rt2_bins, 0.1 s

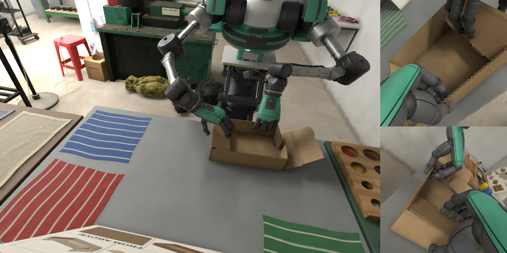R 570 -111 851, 0 25 -97, -3 97 25, 56, tips 15 12 124, 21 82 126, 4 83 125, -12 82 122, -28 84 109. L 497 37 844, -23 -1 -97, -97 7 22, 0, tips 17 -38 124, 23 -51 124, 3 -49 124, -12 -47 121, -28 -49 109. Base. Camera 1157 -123 1357, -75 -12 -65, -19 98 5

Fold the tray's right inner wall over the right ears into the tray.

0 128 128 126 122 129 128 124 128 128 128 128 130 128 128 128 128 128 128 128 128 128 128 128 128 128 128 128 128 255 127 128 127 128 128 128 128 128 128 128 129 128 128 128 128 128 128 128
